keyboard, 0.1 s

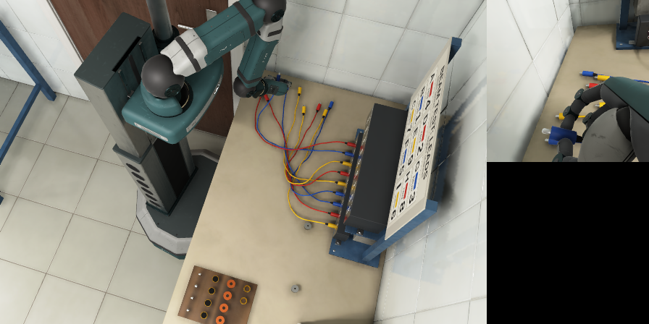R 122 1495 944, 8 67 74, 91 26 -33, 2, tips 17 34 106, 23 56 108, 7 45 63. Base. Camera 2420, 0 93 38, 100 1 0

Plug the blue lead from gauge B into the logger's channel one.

> d12 r10 s13 i1 e5 j3 x2
